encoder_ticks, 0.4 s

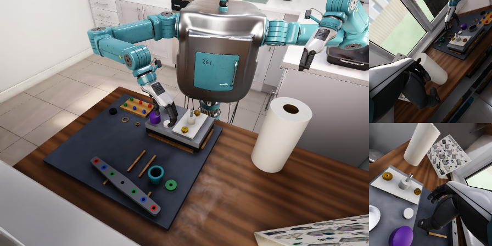R joints 94 54 -80 108 89 -60 1, 506 -168 138, 1 0 -100, 60 80 0, 59, tips 15 10 124, 24 84 125, 6 84 126. L joints 126 89 -75 134 109 -85 22, 330 298 280, 0 0 -100, -87 50 0, 12, tips 17 -27 106, 18 -66 108, 7 -43 74. Torso joints 305. Base. Camera 1066 -28 650, -72 -9 -68, -14 99 2
3113,2657,1140,3273,3059,1360,2062,59,15,10,124,24,84,125,6,84,126,3476,3058,1197,3577,3292,1081,2294,12,17,-27,106,18,-66,108,7,-43,74,305,0,0,2048

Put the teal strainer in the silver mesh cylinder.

3093,2493,1133,2957,3072,1383,1944,59,15,10,124,24,84,125,6,84,126,3474,3060,1196,3578,3291,1083,2293,13,17,-27,107,18,-66,108,7,-44,74,306,0,0,2048
